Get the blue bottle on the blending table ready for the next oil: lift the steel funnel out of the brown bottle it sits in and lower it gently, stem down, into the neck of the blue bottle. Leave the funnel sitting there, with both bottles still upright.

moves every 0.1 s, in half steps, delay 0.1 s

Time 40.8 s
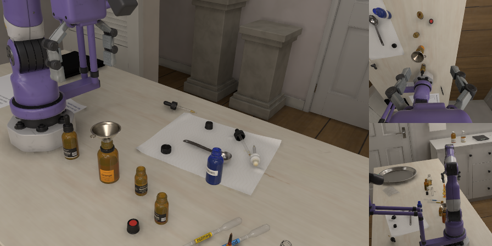C528 R467543367500600500440500420082

hold
R500504504500504500500
R501512513500512500500
R502522522500522500500
R503530529500530500500
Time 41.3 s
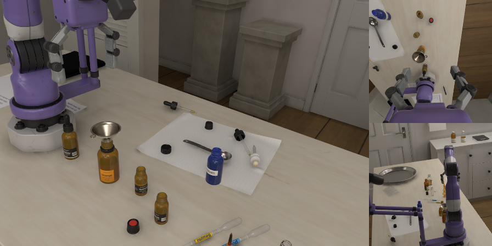C528 R467545369500600500435500424082

R502534533500534500500
R502536533500536500500
R502536531500534500500
R503538529501534498500
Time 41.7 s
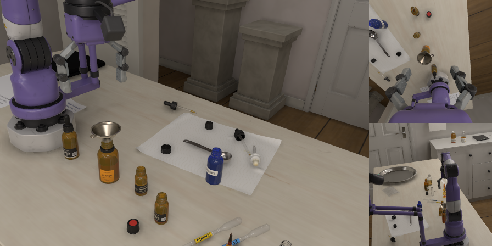C528 R467553376500600499417499444082

R504540528503536499500
R503542525502536501500
R501538520500530500500
R500532515501524498500
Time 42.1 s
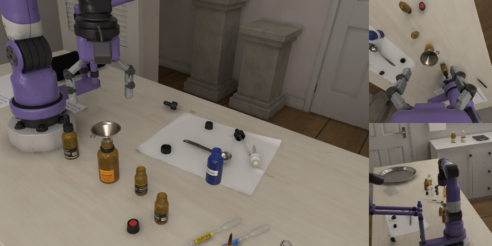C528 R468562382499600500405499468082

R501524509501518498500
R500516504500512500500
R499508502500506500500
hold
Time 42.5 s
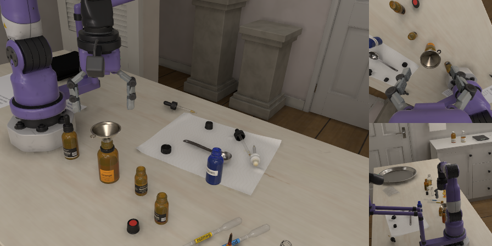C528 R468567384500600500402500480082

hold
R500514500
R500530500
R500536500
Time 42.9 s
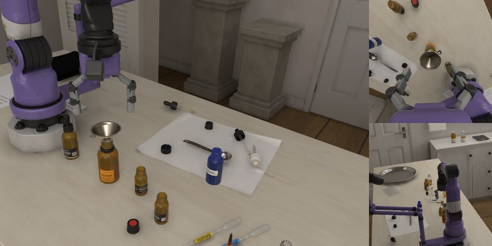C528 R468569384500600500402500480082

R500534500
R500528500
R500520500500500500468
R500512500
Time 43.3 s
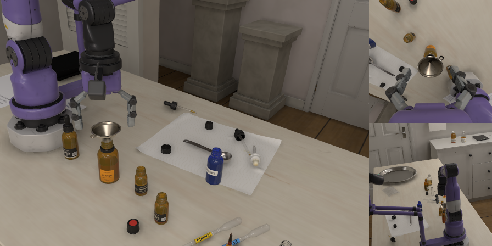C528 R468576384500600500402500480082

hold
hold
R500500500
hold
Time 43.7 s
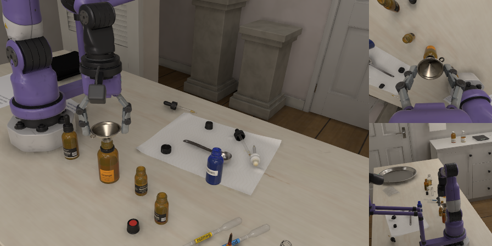C528 R468577384500600500402500480056

hold
hold
hold
R499488502500500500490
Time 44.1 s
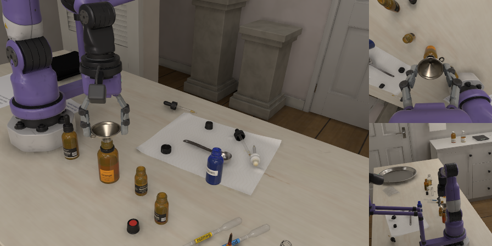C528 R468577384500600500402500480055

R499472502
R500454500
R503444499
R520452499
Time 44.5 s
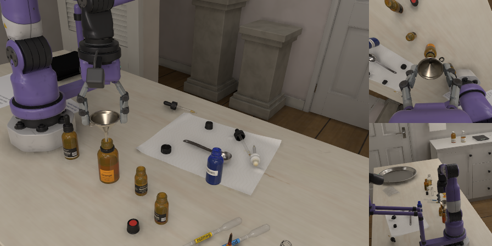C528 R468569384500600500402500480055

R541468499
R566480501
R585486502
R594494503
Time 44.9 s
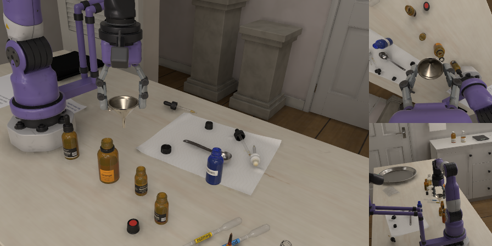C528 R479562384499600500402499480055

R596498502
R596502502
R594508502
R594514502
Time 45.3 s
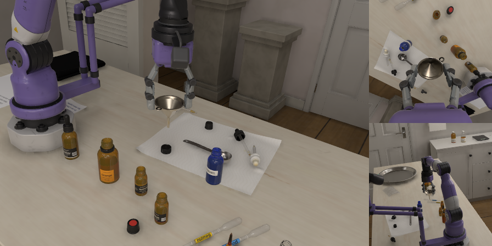C528 R500562384499600500402499480055

R592520503
R577526501
R558528500
R537524500
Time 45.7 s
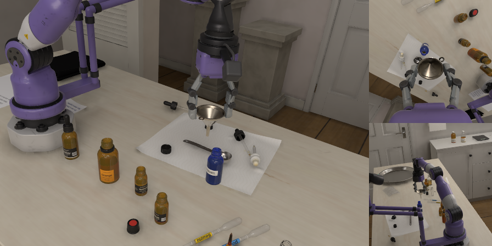C528 R518567385499600500402499480055

R520520499
R509512499
hold
hold
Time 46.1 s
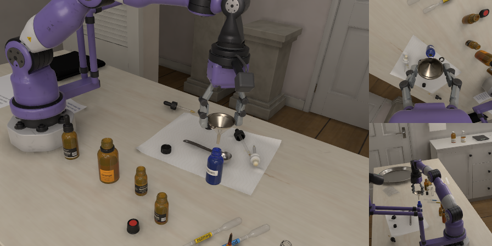C528 R522570385500600500402500480055

R500500500
R500502500
R500506500
R498510499
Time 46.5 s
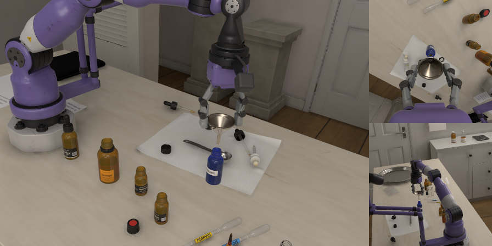C528 R522570385500600500402500480055

R498514499
R500518500
R500522500
R500524500
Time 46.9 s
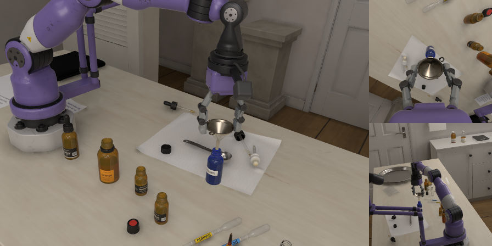C528 R522573385500600500402500480055

R500520500
R500518500
R500514500
R499510502
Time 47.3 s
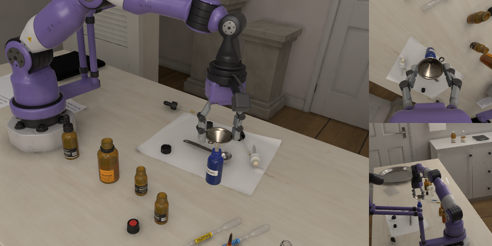C528 R522579385500600500402500480055

R500506500
R500504500
hold
hold
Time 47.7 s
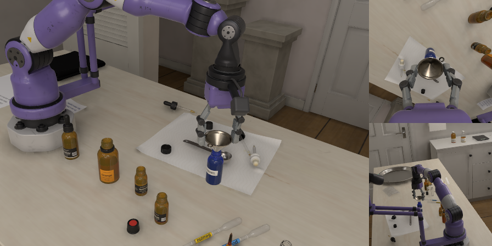C528 R522580385500600500402500480055

R500500500500502500527
hold
hold
hold
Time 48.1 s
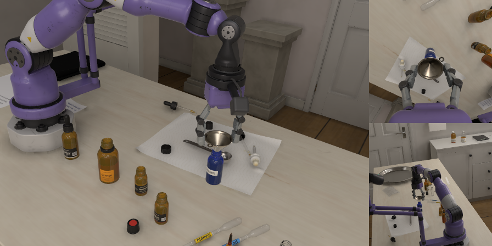C528 R522580385500600500402500481063

hold
hold
R500498500
R500486500
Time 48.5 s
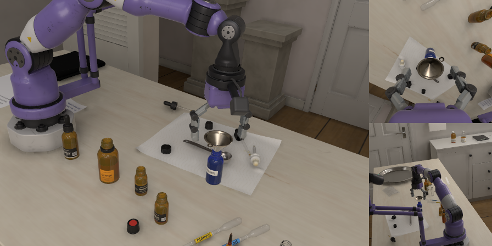C528 R522580385500600500402500481082

R500468500
R500446500
R500434500
R500436500
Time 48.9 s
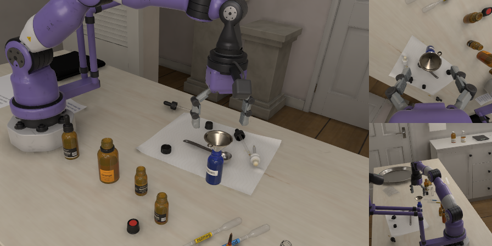C528 R522571385500600500402500481082

R500444500
R500462500
R500478500
hold
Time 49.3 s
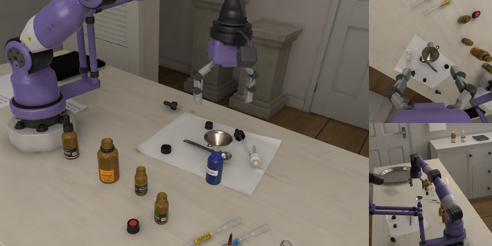C528 R522560385500600500402500481082

R500498500
hold
hold
hold
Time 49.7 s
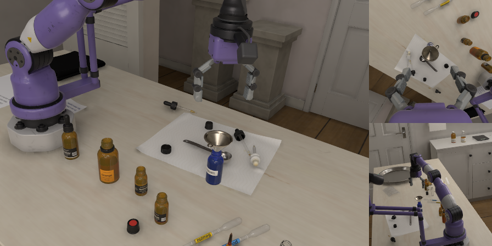C528 R522559385500600500402500481082

hold
hold
hold
hold
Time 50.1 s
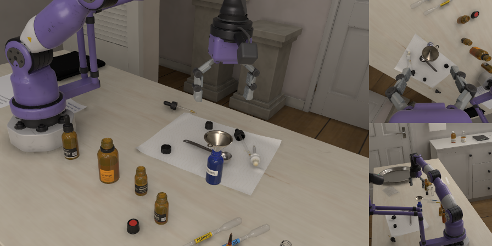C528 R522559385500600500402500481082

hold
hold
hold
hold
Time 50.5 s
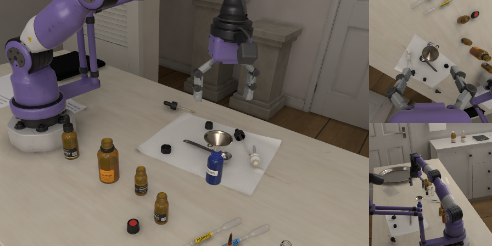C528 R522559385500600500402500481082

hold
hold
hold
hold
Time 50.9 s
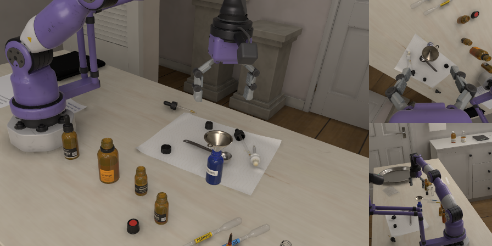C528 R522559385500600500402500481082

done
